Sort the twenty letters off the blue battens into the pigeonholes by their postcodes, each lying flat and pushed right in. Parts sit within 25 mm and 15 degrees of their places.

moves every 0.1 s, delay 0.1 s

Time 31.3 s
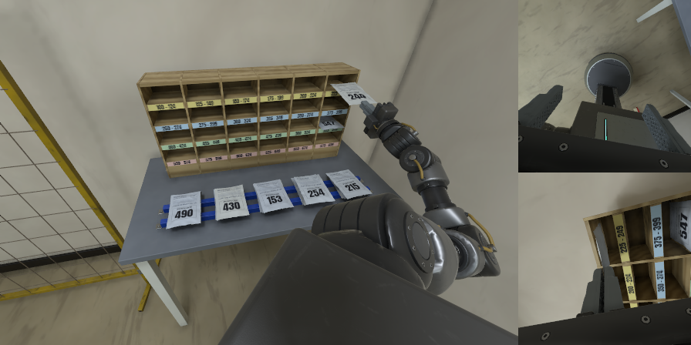C539 R591576443478484596496599516003e606609317 L431536239500600500554500584110e421474173 E443539

R490493547490500498500e490473547
R490499545493500499500
R490505542495500499500
R492509538
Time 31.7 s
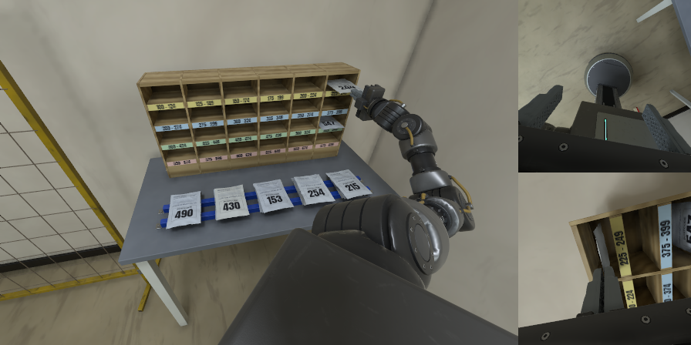C539 R587573462477498597499600502003e602599336 L431536239500600500554500584110e421474173 E443539

R494509530
R496506520
R498502511500501500515
hold
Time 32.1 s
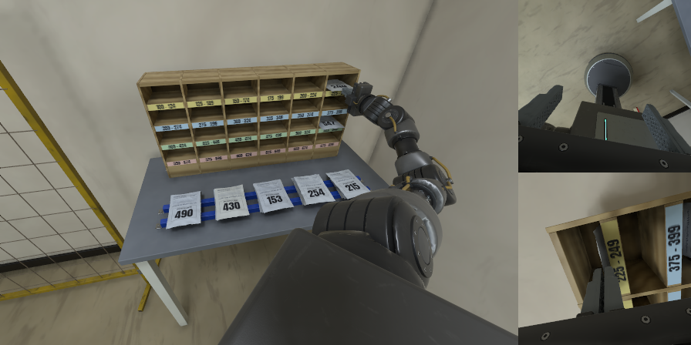C539 R584576475477500597500600500003e597593347 L431536239500600500554500584110e421474173 E443539

R500500500
hold
hold
hold
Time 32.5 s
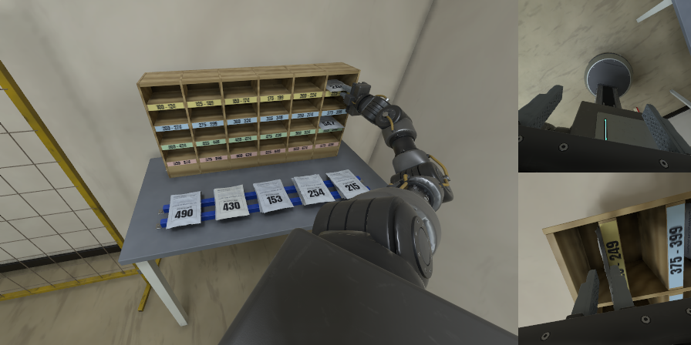C539 R584577476478500598500600500018e596593348 L431536239500600500554500584110e421474173 E443539

hold
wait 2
R502500491
R504501481
R506505467e515516471
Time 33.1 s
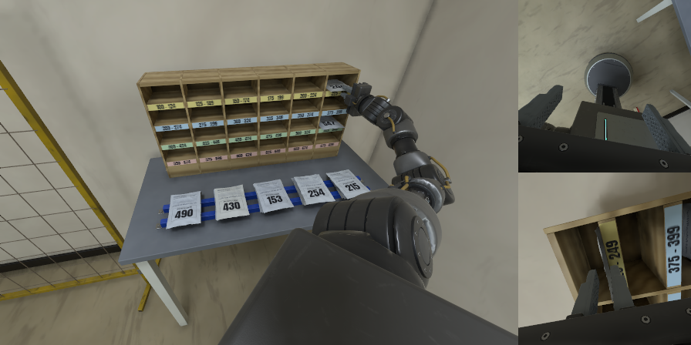C539 R584577474478500598500600500018e597594346 L431536239500600500554500584110e421474173 E443539

R508511457
R509521453
R509529455
R507533457
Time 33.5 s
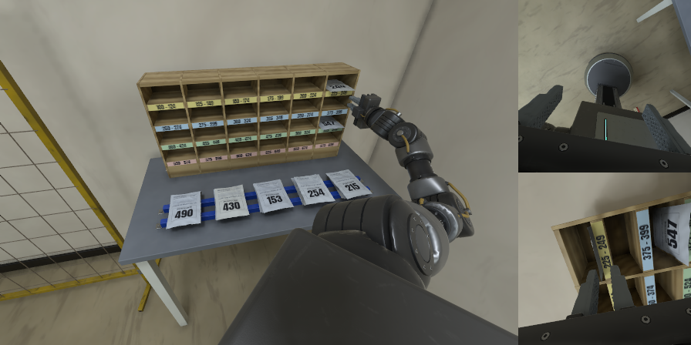C539 R588583457479500598500600500018e603603333 L431536239500600500554500584110e421474173 E443539

R507535457
R507535456e502525453
R508534456
R507534456
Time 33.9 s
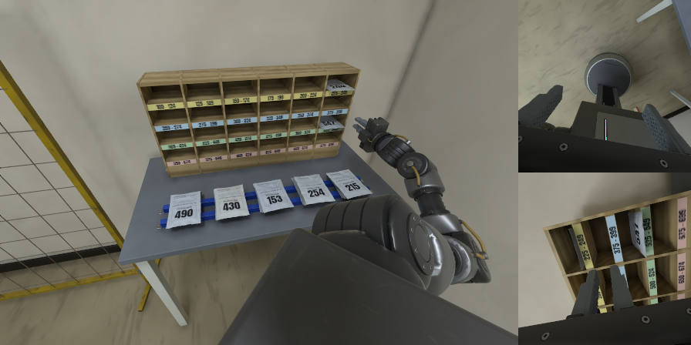C539 R591597439479500598500600500018e604614314 L431536239500600500554500584110e421474173 E443539

R507534456
R507535457
R507534457
R507534457
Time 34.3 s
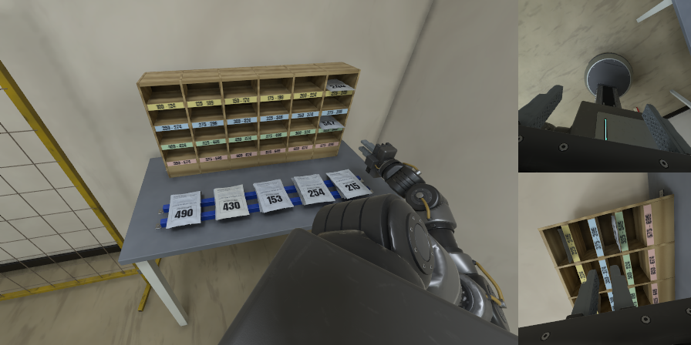C539 R594611421479500598500600500018e602623294 L431535239500600500554500584110e421474173 E443539

R508534456
R508533457
R507532460
R505525469
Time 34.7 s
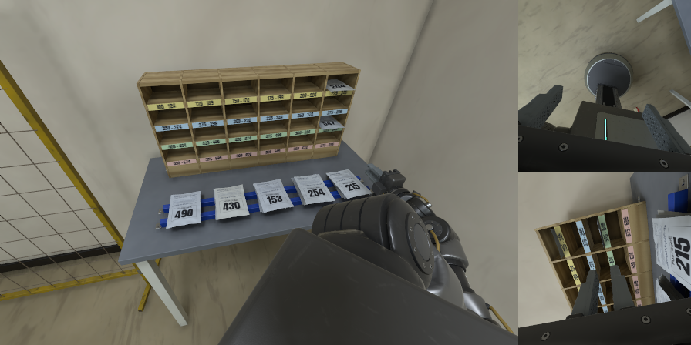C539 R598624403478500598500600500018e597627276 L431535239500600500554500584110e421474173 E443539

R504517479
R502508490
hold
hold
